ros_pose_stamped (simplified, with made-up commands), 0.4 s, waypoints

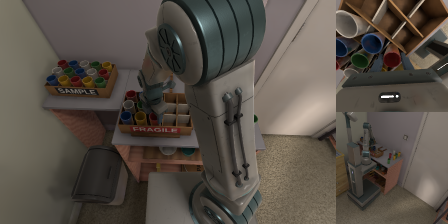R 395 205 93, 1 0 -100, -74 -68 0, 49. Base. Head 0 54. Camera -4 150 685, 58 0 -81, 0 -100 0
pose: {position: {x: 0.3948, y: 0.2047, z: 0.0935}, orientation: {x: -0.916, y: 0.401, z: -0.003, w: 0.001}}
gripper: {position: 0.0494}
base: {forward: 0.0000, left: 0.0000, turn_left: 0.000}
head: {pan: 0.000, tilt: 0.950}

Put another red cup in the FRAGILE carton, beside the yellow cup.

pose: {position: {x: 0.3945, y: 0.2045, z: 0.0892}, orientation: {x: -0.916, y: 0.402, z: -0.002, w: 0.001}}
gripper: {position: 0.0674}
